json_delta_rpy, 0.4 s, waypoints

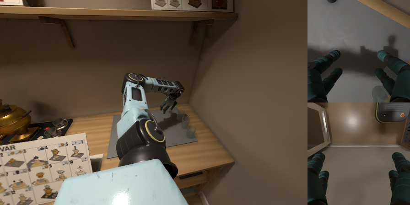R 328 -477 1209, 0 0 -100, 0 100 0, 112, tips 19 -66 131, 19 66 131, -19 66 131, -19 -66 131. L 297 677 944, -16 27 -95, 89 45 -2, 62, tips 19 39 131, 19 -39 131, -19 -39 131, -19 39 131. Base. Head 78 36. Camera 67 87 1457, 17 79 -59, 98 -21 0

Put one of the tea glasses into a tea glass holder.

{"right": {"position": {"x": 2.3, "y": 0.0, "z": -0.4}}, "left": {"position": {"x": 132.2, "y": -5.7, "z": -7.1}, "rotation": {"roll": 5.7, "pitch": 1.4, "yaw": -16.7}, "grip": 0.56, "thumb": {"thumb_x": 0.0, "thumb_y": 0.2, "thumb_z": 0.0}, "index": {"index_x": 0.0, "index_y": -0.4, "index_z": 0.0}, "middle": {"middle_x": 0.0, "middle_y": -0.4, "middle_z": 0.0}, "ring": {"ring_x": 0.0, "ring_y": 0.9, "ring_z": -0.1}}, "base": {"forward": 0.1, "left": 0.0, "turn_left": 0.0}, "head": {"pan": -0.1, "tilt": 0.0}}
